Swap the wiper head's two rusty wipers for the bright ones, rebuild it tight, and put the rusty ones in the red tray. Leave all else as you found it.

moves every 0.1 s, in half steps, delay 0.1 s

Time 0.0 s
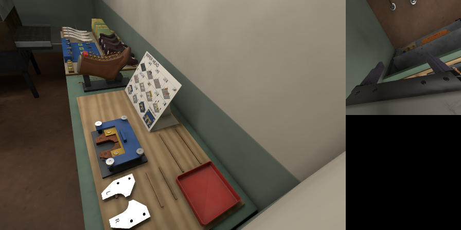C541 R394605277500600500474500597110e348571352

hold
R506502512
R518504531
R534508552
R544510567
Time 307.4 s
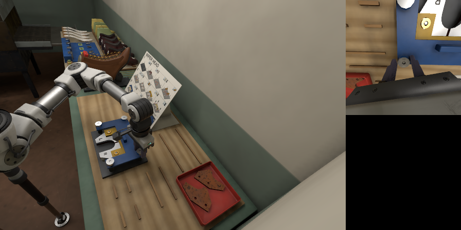C541 R484642348501600500424501565036e412592403

R500500500498378501500
R501500502498380501500
R501500502499380498500e494482496
R500500500500378500500e496488497
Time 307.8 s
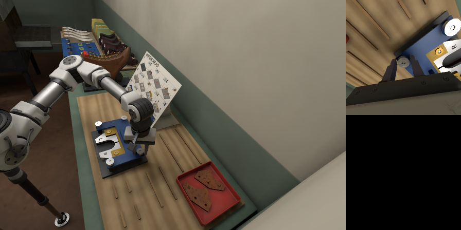C541 R484642347500600500400500496036e411584401

R500500500500378500500e500508504
R500500500500378500500
R500500500499378498500e498502501
R498500501499378498500e497498499
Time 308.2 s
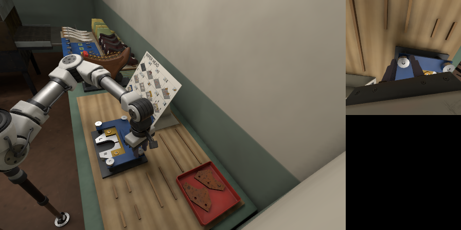C541 R484642348500600500446500416036e411583401

R500500500499378498500e500512504
R500500500498378501500e503504501
R500500500498380501500e502500499
R500500500500380500500e500500500
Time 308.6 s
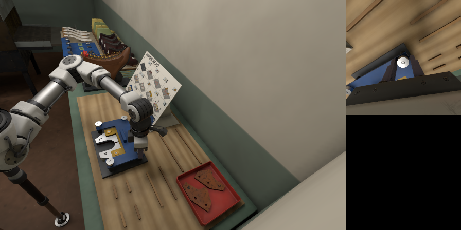C541 R484642348500600500529499404036e410584401

R500500500500378500500
R500500500500378500500e501504502
R500498500500386500464
R500500500499424498500
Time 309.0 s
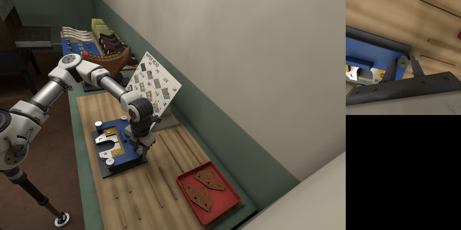C541 R484642348500600500591500458036e410583401

R500500500500466500500
hold
hold
R500500500500500500500
hold
